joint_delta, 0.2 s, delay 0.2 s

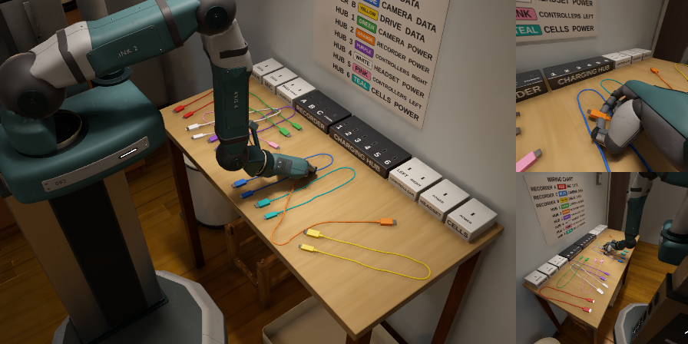R joints -76 71 113 -57 56, 157 521 -3, -37 55 -75, 83 56 0, 1, tips 17 35 105, 19 58 107, 7 44 63. Torso joints 699. Base. Camera 914 -87 897, -62 39 -68, 57 82 -5

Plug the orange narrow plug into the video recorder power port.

R500551487391588499t501504499i500495498m500500500 B500500500
